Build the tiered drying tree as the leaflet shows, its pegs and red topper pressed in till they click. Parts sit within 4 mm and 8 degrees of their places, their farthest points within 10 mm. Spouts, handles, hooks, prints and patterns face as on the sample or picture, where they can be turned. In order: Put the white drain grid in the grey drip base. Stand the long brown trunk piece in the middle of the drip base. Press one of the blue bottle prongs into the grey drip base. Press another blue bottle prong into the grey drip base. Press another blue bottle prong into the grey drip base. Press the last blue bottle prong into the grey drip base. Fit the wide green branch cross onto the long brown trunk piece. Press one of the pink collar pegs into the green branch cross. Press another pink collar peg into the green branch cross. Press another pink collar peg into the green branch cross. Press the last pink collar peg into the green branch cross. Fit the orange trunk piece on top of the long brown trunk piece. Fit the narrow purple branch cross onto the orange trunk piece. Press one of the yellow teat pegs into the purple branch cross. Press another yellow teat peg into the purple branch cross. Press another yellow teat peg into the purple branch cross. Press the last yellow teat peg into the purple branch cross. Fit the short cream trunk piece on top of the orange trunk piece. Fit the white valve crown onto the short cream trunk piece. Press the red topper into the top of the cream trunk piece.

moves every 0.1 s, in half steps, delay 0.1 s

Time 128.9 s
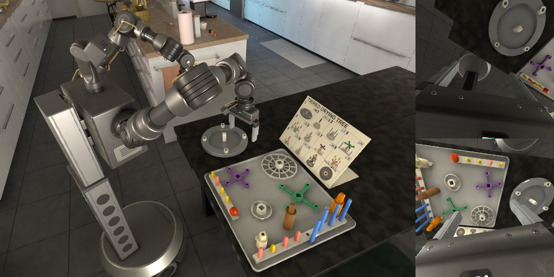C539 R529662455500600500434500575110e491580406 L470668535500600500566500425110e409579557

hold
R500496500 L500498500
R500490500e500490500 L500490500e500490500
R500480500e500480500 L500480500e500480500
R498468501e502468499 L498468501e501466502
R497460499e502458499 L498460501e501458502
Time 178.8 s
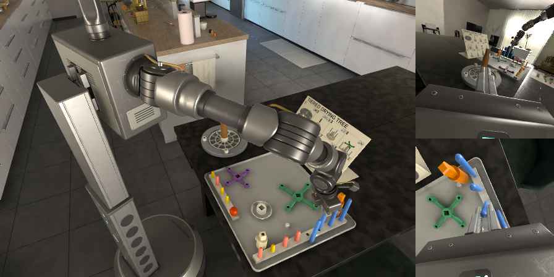C539 R599702387526596505516500401012e543591362 L458689567588500453453500412000e353653564

R474420548500494500500
R467428566500492500500
R458440587500490500500
R451450601500488500500
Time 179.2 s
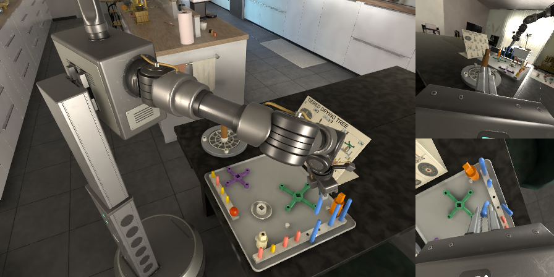C539 R593686399526596506521500402012e539586356 L458689567588499453453500412000e353654564

R446462609500486500500
R445470612499486503500
R444478614501488502500e537492558
R443486617501488502500
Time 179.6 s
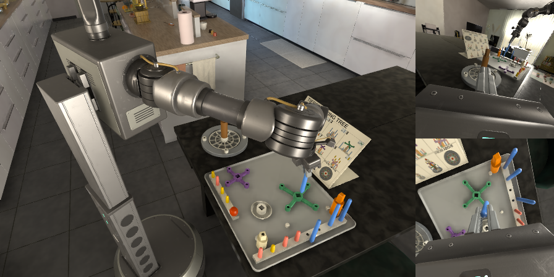C539 R582679420525596508529500404012e544585364 L458689567588500453453500412000e353653564

R443492617500486500500
R442496615498486501500
R440498616500486500500
R440500616501486502500
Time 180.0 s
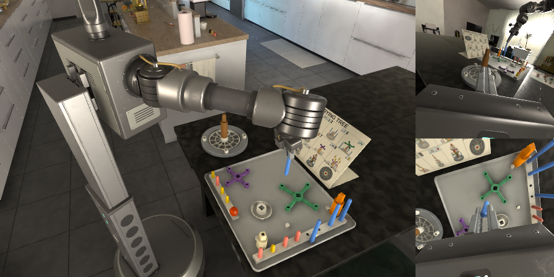C539 R573678439525596509536500407012e550585375 L458689567588500453453500412000e353653564

R442502615501486502500e531500611
R443502617500486500500
R442502615500486500500
R440504616500486500500
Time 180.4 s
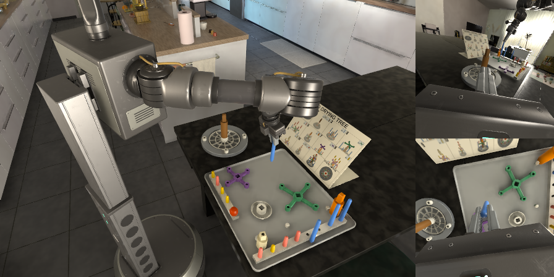C539 R561679464523596512546500411012e557586402 L458689567588500453453500412000e353654564

R440504616500488500500
R442504615500488500500
R440504616502486499500
R442504615502486499500e479504621
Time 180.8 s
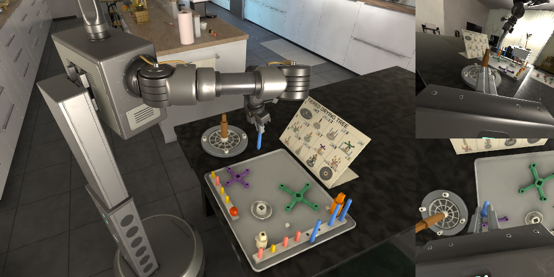C539 R550680486522596514553500415012e557588426 L458689567588500453453500412000e353654564

R442504615500486500500
R442502615501486502500
R440504616501486502500
R441504613502486499500
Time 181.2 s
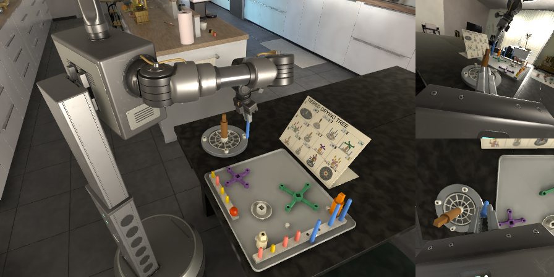C539 R540680505521597516560500420012e553588443 L458689567588500453453500412000e353654564

R441504613502486499500
R442502615502486499500
R442504615500488500500
R442506615500488500500e423504601
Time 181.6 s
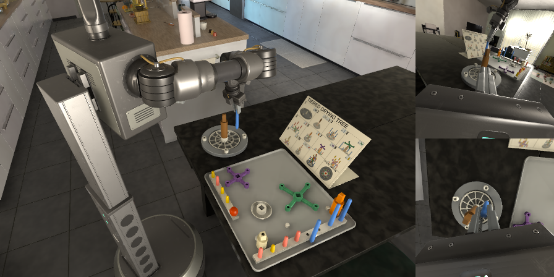C539 R529681527519597518567501425012e543591462 L458689567588500453453500412000e353654564

R441514613502486499500
R443520613502486499500
R445536603502488499500
R453546591502490499500
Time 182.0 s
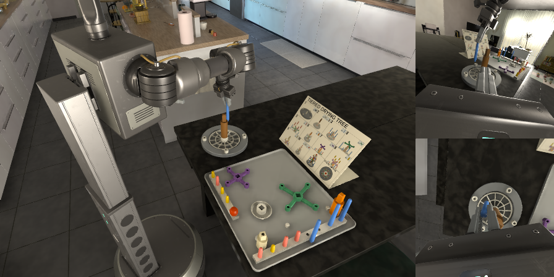C539 R517685551517597519573501432012e523594485 L458689567588500453453500412000e353653564

R468556563502492499500
R484552535
R496536510
hold
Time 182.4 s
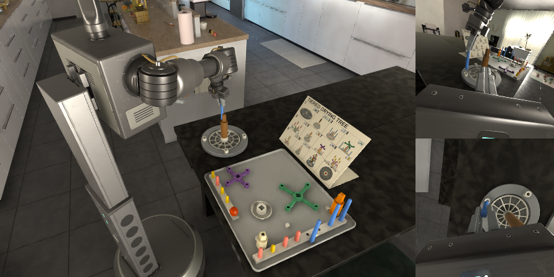C539 R512694560517596520576501435012e512600491 L458689567588499453453500412000e353653564

R503502497500500500500
hold
hold
R500508500
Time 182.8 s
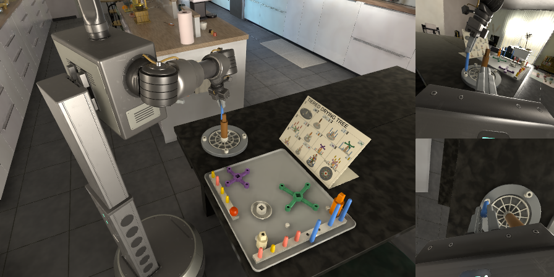C539 R513695560517596521576501435012e511601491 L458689567588500453453500412000e353653564

R502518499
R502524499
R502524499
R499522498
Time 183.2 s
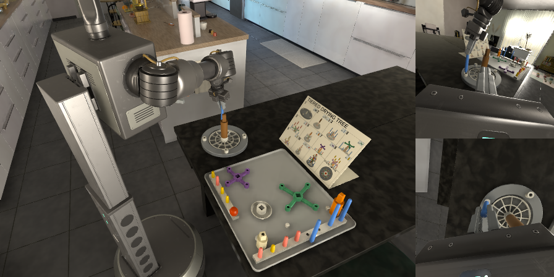C539 R513698560517596520576501435012e510603492 L458689567588500453453500412000e353653564

R499522498
R498526501
R498532501
R498532501498500501500
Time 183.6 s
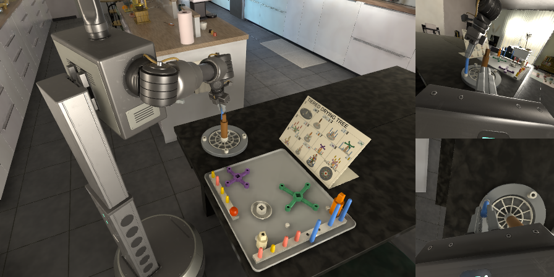C539 R513702560517596520576500435012e508606492 L458689567588500453453500412000e353653564

R500538500
R500540500
hold
R500534500
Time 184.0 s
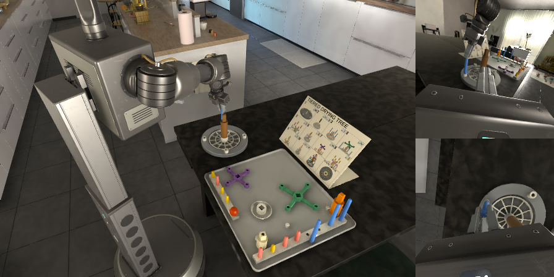C539 R513702560518596520575500434012e506607493 L457688566588499453453501412000e353653564

R500528500
R500526500
hold
hold
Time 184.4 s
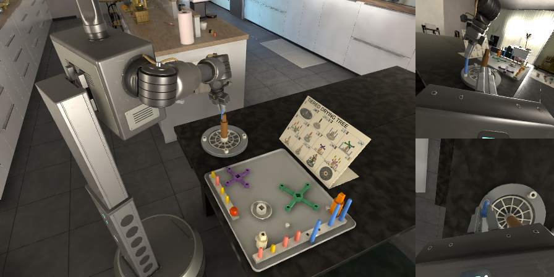C539 R513702560517596520576500434012e507607493 L458689566588499453453501412000e353653564

R500516500501500502500
R500506500
R500498500
R498492501
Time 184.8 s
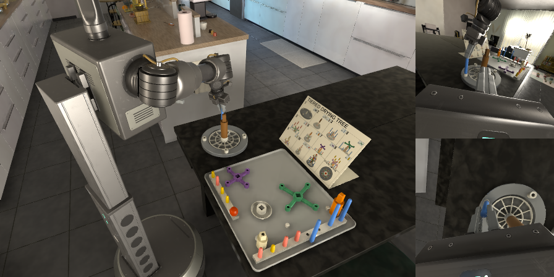C539 R513702560517596520576500434012e508607492 L458689566588500453453500412000e353653564

R498490501
hold
hold
R498494501
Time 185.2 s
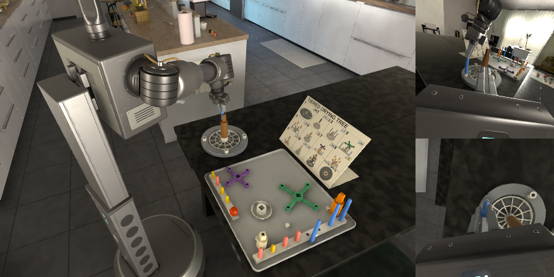C539 R513702560517596520576500435012e508606492 L458689567588500453453500412000e353653564

R498498501500500500526
hold
hold
hold
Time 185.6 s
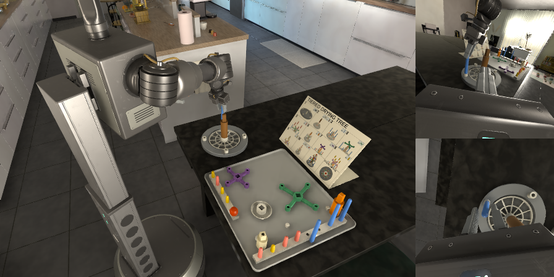C539 R513701560517596520576500435035e508606492 L458689567588500453453500412000e353653564

hold
hold
hold
hold
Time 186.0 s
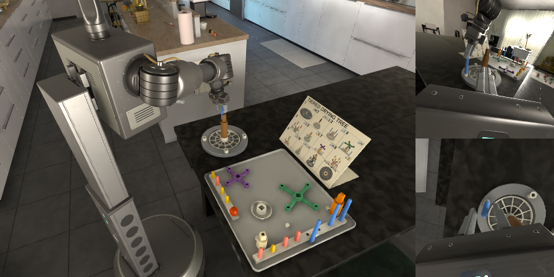C539 R513702560517596520576500435038e508606492 L458689567588500453453500412000e353653564

hold
hold
R502478499
R501450497
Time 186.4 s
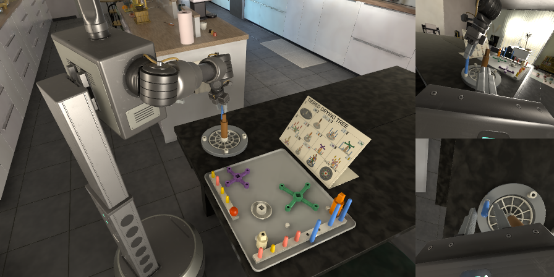C539 R513702560517597520576500435038e508606492 L458689567588499453453500412000e353653564

R505414496
R506394489
R513382479e551414483
R517382469498502501500
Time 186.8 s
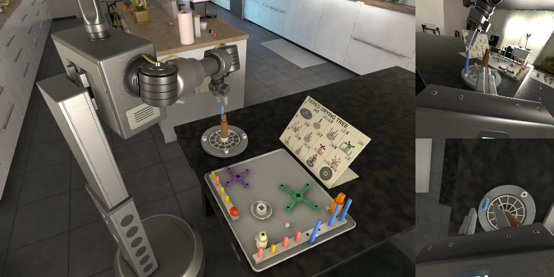C539 R513685559517596520576500435038e514597491 L458689567588499453453500412000e353653564

R524392458499504503500
R530402448499506503500
R540418434497506503500e560426447
R547434420494506502500e558426441
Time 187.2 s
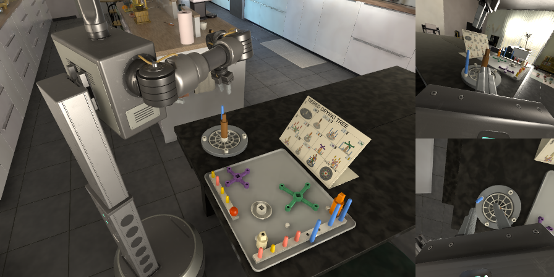C539 R519664549517597519574501432038e528579482 L458689567588499453453500412000e353653564

R554452406494508502500e561432429
R558470396495510504500e565448417
R562486390495510504500
R566500388495510504500
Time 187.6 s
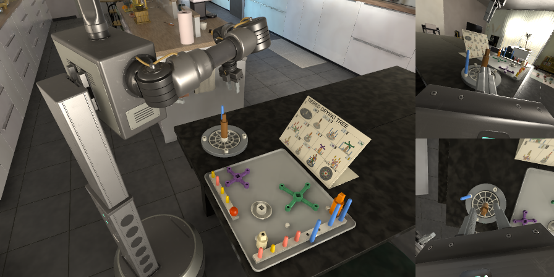C539 R529657530516597516570500428038e540569467 L458689567588499453453500412000e353654564

R564514389495510504500
R564522389495510504500
R560526390495510504500
R559526391497510503500
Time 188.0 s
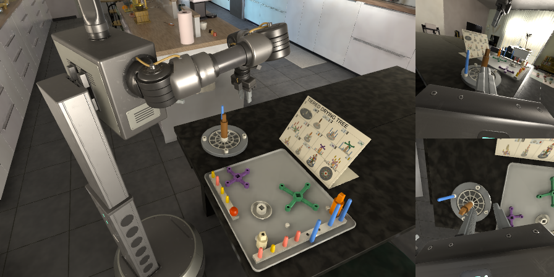C539 R540659512515598513566500424038e548570453 L458689567588500453453500412000e353654564

R558526389497510503500
R557526387497508503500e530510390
R554526386495508504500
R553526387495510504500
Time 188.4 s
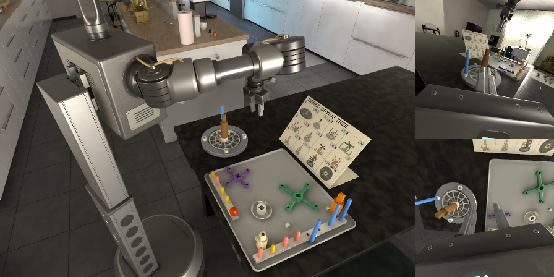C539 R551664491513599511561500421038e555573433 L458689567588500453453500412000e353654564

R550524386498510505500
R548526387498510505500
R547526385497510503500
R547528383495510504500
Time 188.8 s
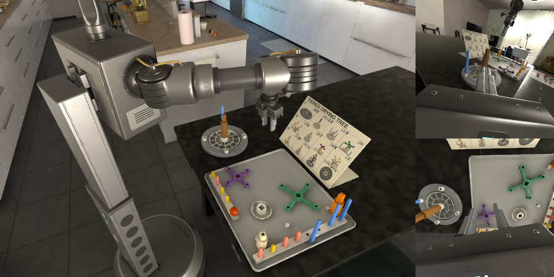C539 R560669470510599508556501417038e558576412 L458689567588500453453500412000e353654564

R542526383497510503500
R542526383497510503500
R540524384497510503500
R538526382497508503500
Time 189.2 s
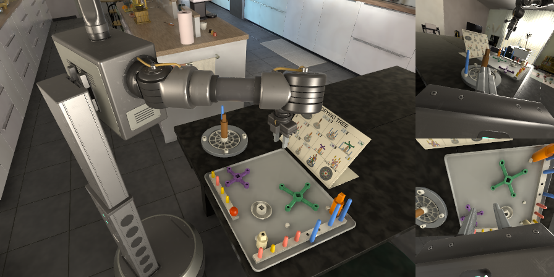C539 R569675445508600505550500413038e555580387 L458689567588500453453500412000e353654564

R535526381497508503500
R535526381497510503500
R534524380497510503500e470504428
R532526380498510505500
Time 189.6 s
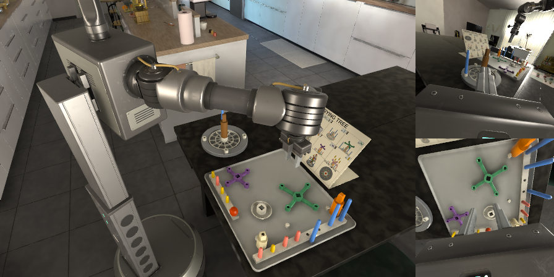C539 R575679425506600503545500411038e550582375 L458689567588500453453500412000e353654564

R533524382498510505500
R532526380497510503500
R532526380497510503500
R532526380497508503500
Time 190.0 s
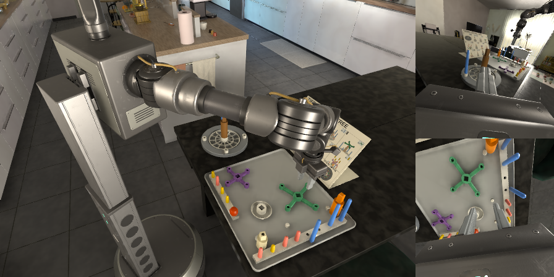C539 R581684403503600502539500408038e545583364 L458689567588500453453500412000e353653564

R532528385497508503500
R530528394499508503500
R521532420499508503500
R514532451
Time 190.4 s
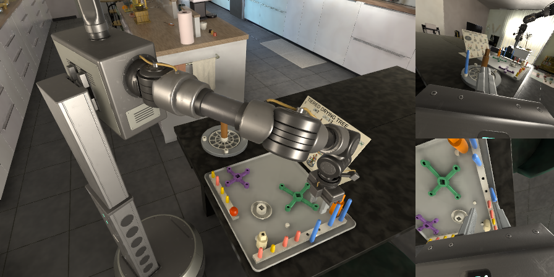C539 R587689382500600501534500406038e541585359 L458689567588500453453500412000e353653564

R507522480
hold
hold
hold
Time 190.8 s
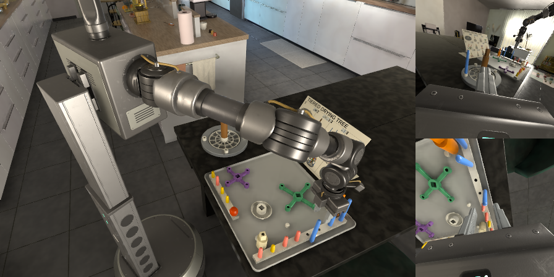C539 R588693377500600500533500406038e541587359 L458689567588500453453500412000e353653564

hold
R499522498
R500546500
R500566500
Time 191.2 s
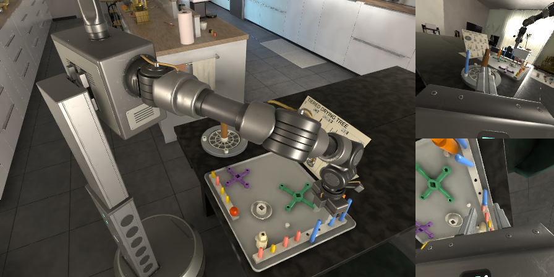C539 R588697377500600500533500406038e542588361 L458689567588500453453500412000e353653564

R503568501
R500556500
R500540500
R498520501
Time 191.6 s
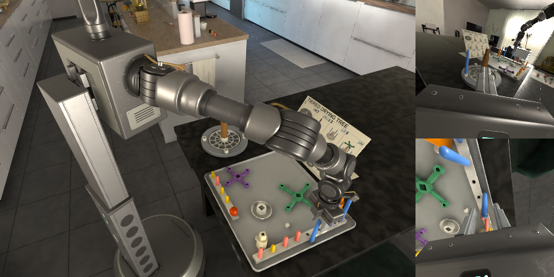C539 R588707377500600500533500406038e545592366 L458689567588500453453500412000e353653564

R499508498
hold
R500500500500500500462
hold
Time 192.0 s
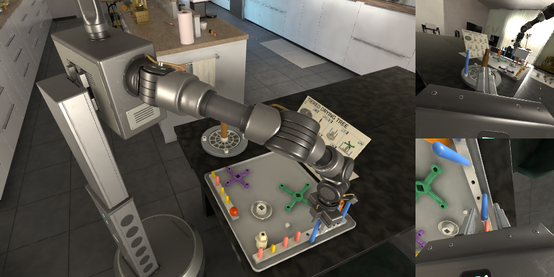C539 R588709377500600500533500406038e545594367 L458689567588500453453500412000e353653564

hold
hold
hold
hold
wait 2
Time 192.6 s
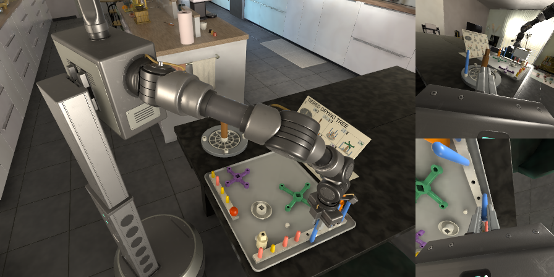C539 R588709377500600500533500406012e545594367 L458689567588500453453500412000e353653564

R500476500
R499452503
R495426509
R487414516
R477414529
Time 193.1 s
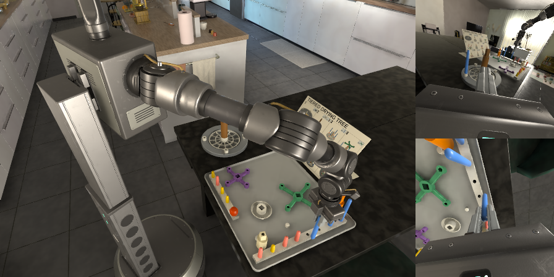C539 R588699378501600500533500406012e542588361 L458689567588500453453500412000e353653564

R468420544
R458432561
R451442575
R443454587
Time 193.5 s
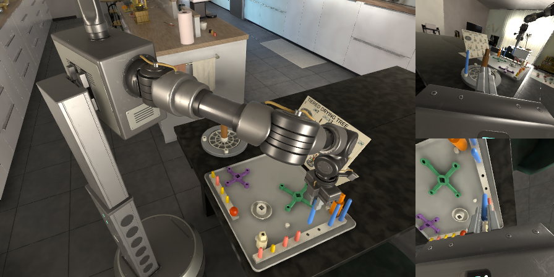C539 R583686385501600500533500406012e539585356 L458689567588499453453500412000e353653564

R436462596
R432472602
R428480604
R428488604e534494551
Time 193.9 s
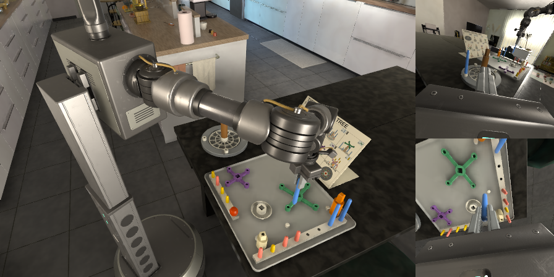C539 R571678402501600500533500406012e540584357 L458689567588500453453500412000e353653564

R429494605e539494562
R431498605e542496574
R428504604e544498586
R429504605e542500595
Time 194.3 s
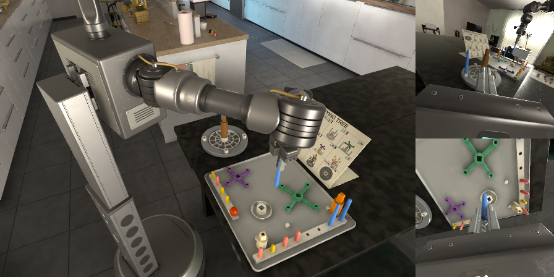C539 R558677422500600500533500406012e547583368 L458689567588500453453500412000e353653564

R428508604
R428510604
R428514604
R429514605
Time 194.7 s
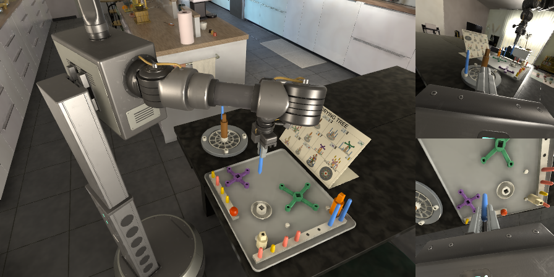C539 R543678444500600500533500406012e556585394 L458689567588500453453500412000e353654564

R429516605
R428516604e503518637
R428516604e495512639
R430516603
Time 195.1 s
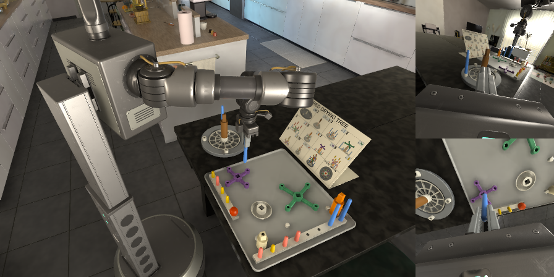C539 R530682464500600500533500406012e557588420 L458689567588500453453500412000e353653564

R430516603e475506638
R428514604e464502638
R430514603e456500633
R428516604
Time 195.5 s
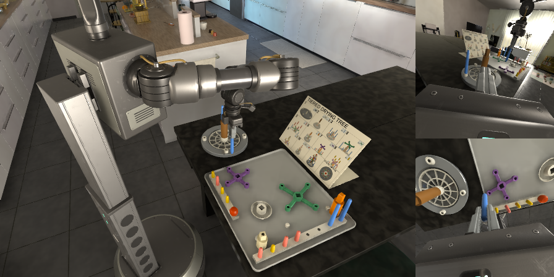C539 R517685484500600500533500406012e551589446 L458689567588500453453500412000e353654564

R428516604
R428516604
R430516603
R430516603
